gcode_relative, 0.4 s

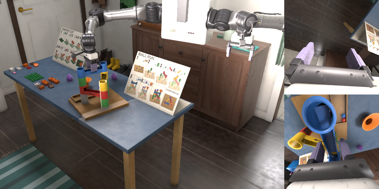R 504 -409 241, 0 0 -100, -44 -90 0, 46. L 354 405 420, 0 0 -100, 0 -100 0, 94. Base. Camera 1674 603 915, -76 -43 -50, -49 87 -1

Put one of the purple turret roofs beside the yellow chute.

T1 G91 G1 X-25.8 Y-60.8 Z25.0 A0.0 B0.0 C0.0 S64.1
